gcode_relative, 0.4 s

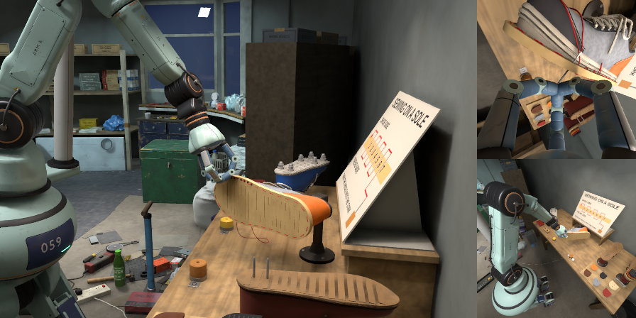R 441 194 201, 46 -8 -88, 82 -34 46, 0, tips 0 -5 133, 5 5 133, -6 4 133. Base. Camera 875 -725 505, -38 89 -23, 92 39 0

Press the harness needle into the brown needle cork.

G91 G1 X-14.0 Y-25.6 Z1.8 A-3.5 B3.3 C-2.8 S0.0
M100 (index) -0.6 -0.6 -0.9
M100 (middle) 1.1 -0.4 -1.0
